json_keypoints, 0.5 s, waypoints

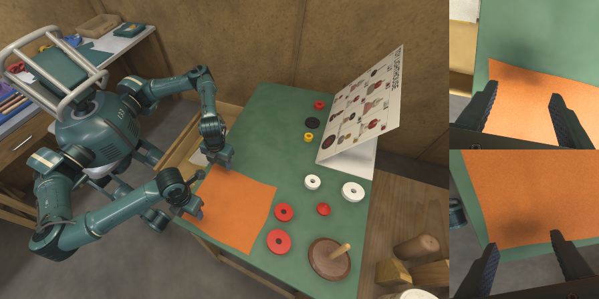R 518 -116 851, 0 0 -100, 100 -1 0, 60. L 519 88 849, -1 1 -100, 100 -1 -1, 60. Base. Camera 805 -246 1506, -37 49 -79, 88 46 -13
{"right": {"points": [518.3, -115.6, 971.2, 477.9, -115.7, 851.3, 558.1, -116.2, 851.1]}, "left": {"points": [520.2, 87.6, 969.4, 559.5, 88.1, 849.1, 479.2, 88.8, 849.7]}, "base": [0.0, 0.0, 0.000]}

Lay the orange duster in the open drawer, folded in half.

{"right": {"points": [584.5, -122.9, 950.5, 544.7, -123.1, 830.3, 625.0, -123.6, 830.6]}, "left": {"points": [587.1, 79.3, 949.0, 627.2, 79.7, 829.0, 546.9, 80.4, 829.0]}}
